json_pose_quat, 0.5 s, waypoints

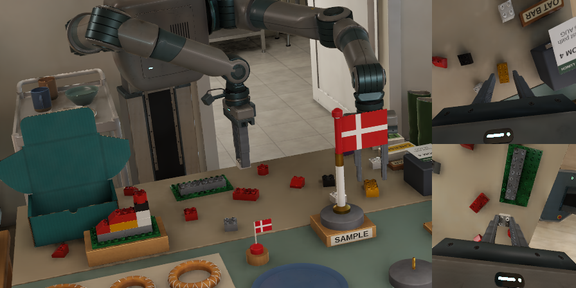R 558 45 70, 1 0 -100, -100 8 -1, 30. L 794 301 48, 0 0 -100, 45 89 0, 50. Base. Camera 2251 -619 832, -88 31 -36, 37 92 -10
{"right": {"position": [0.558, 0.045, 0.070], "rotation": [0.004, -0.677, 0.736, -0.006], "gripper": 0.030}, "left": {"position": [0.794, 0.301, 0.048], "rotation": [0.000, 0.230, 0.973, 0.001], "gripper": 0.050}, "base": [0.000, 0.000, 0.000]}

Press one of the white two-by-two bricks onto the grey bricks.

{"right": {"position": [0.543, -0.028, 0.056], "rotation": [-0.001, -0.664, 0.747, -0.006], "gripper": 0.021}, "left": {"position": [0.795, 0.300, 0.048]}}
